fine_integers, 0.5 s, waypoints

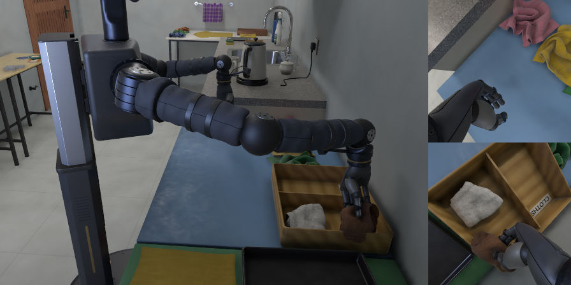R 591 -504 98, -11 -70 -70, 24 67 -70, 6, tips 16 41 123, 21 63 125, 4 61 125, -13 56 121, -27 60 110. L 501 209 127, -29 -61 -74, -45 -59 67, 14, tips 15 -32 124, 21 -61 125, 4 -62 125, -12 -62 121, -28 -64 109. Base. Camera -46 -1079 670, 32 84 -43, 94 -35 2
59076,-50363,9778,-4137,-28654,12102,569,1638,4139,12314,2142,6320,12487,420,6095,12493,-1282,5617,12090,-2722,5974,10966,50057,20885,12710,22989,-7086,-1424,1402,1481,-3244,12438,2117,-6141,12516,371,-6152,12547,-1236,-6193,12137,-2750,-6385,10897,0,0,0

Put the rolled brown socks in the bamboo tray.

59126,-50283,9127,-4140,-28667,12103,20,1647,5422,11802,2099,5536,12254,462,5648,12329,-1273,5552,12065,-2716,5979,10964,50058,20895,12696,22987,-7086,-1424,1366,1490,-3246,12442,2077,-6106,12498,372,-6072,12513,-1238,-6187,12140,-2746,-6381,10899,-9,0,5
